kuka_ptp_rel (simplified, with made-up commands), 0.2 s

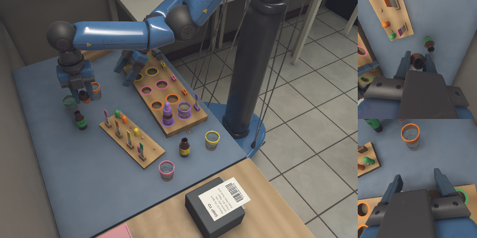R joints -43 -1 91 -25 -58 41, 477 46 56, 64 10 -76, 16 -99 0, 75. L joints -3 31 70 1 -101 90, 618 186 133, 0 -1 -100, 100 -5 0, 32. Torso joints 801. Base. Camera 555 880 792, -22 -60 -77, -94 34 0

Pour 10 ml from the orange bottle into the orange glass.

L: PTP_REL {A1 -2.67, A2 -1.14, A3 0.71, A4 3.99, A5 1.68, A6 10.52}
L: GRIP(25.0)
